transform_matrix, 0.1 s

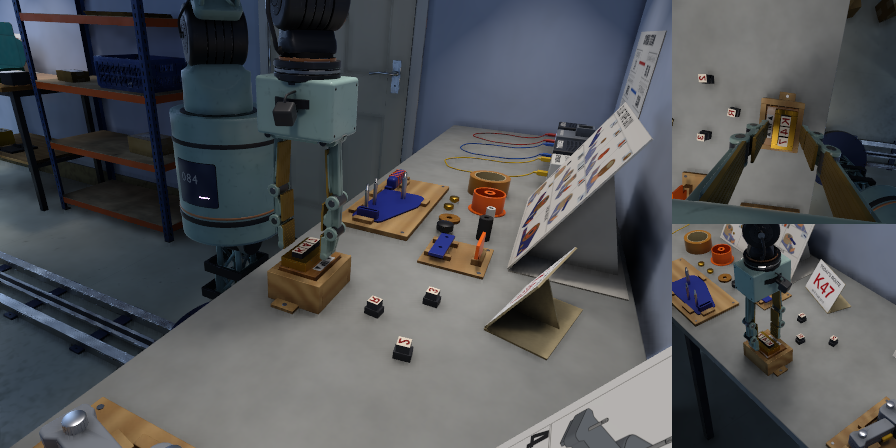R 398 475 914, 0 0 -100, -1 -100 0, 62. Camera 934 782 1217, -82 -39 -41, -45 89 4
matrix: 1.000 -0.012 0.001 0.398 -0.012 -1.000 0.004 0.475 0.001 -0.004 -1.000 0.914; gripper: 0.062

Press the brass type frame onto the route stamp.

matrix: 1.000 -0.011 -0.001 0.413 -0.011 -1.000 0.003 0.478 -0.001 -0.003 -1.000 0.945; gripper: 0.100
